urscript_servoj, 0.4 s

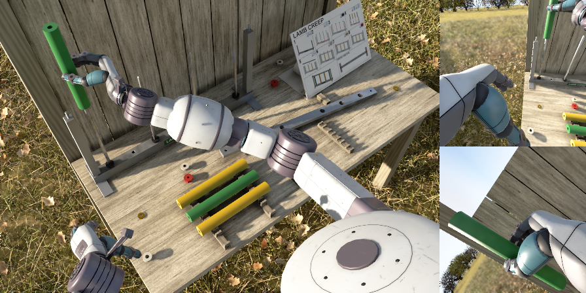R joints 100 11 -57 70 -3 -38 147, 1060 132 528, 61 79 0, 79 -61 2, 31, tips 22 35 153, 33 87 155, 9 87 154. L joints 126 82 -91 139 59 -66 99, 600 269 363, 20 -42 -89, -91 -42 0, 119, tips 22 13 152, 34 -128 154, 9 -130 155. Torso joints 423. Base. Camera 68 269 1326, 51 -32 -80, -58 -82 -4
servoj([1.7506, 0.1869, -0.9987, 1.2233, -0.0476, -0.6695, 2.5683]) # right
rq_move(188) # right
set_thumb([0.022, 0.035, 0.153]) # right
set_index([0.033, 0.087, 0.155]) # right
set_middle([0.009, 0.087, 0.154]) # right
servoj([2.2031, 1.4350, -1.5847, 2.4323, 1.0290, -1.1579, 1.7215]) # left
rq_move(0) # left
set_thumb([0.022, 0.013, 0.152]) # left
set_index([0.034, -0.128, 0.154]) # left
set_middle([0.009, -0.130, 0.155]) # left
set_torso([0.423])
set_base([0.000, 0.000, 0.0000])

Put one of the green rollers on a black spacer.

servoj([1.7034, 0.1842, -0.9938, 1.2191, -0.1086, -0.6436, 2.5996]) # right
rq_move(219) # right
set_thumb([0.025, 0.060, 0.146]) # right
set_index([0.032, 0.074, 0.151]) # right
set_middle([0.008, 0.075, 0.151]) # right
servoj([2.2017, 1.4344, -1.5858, 2.4321, 1.0273, -1.1574, 1.7224]) # left
set_thumb([0.022, 0.014, 0.152]) # left
set_index([0.034, -0.130, 0.154]) # left
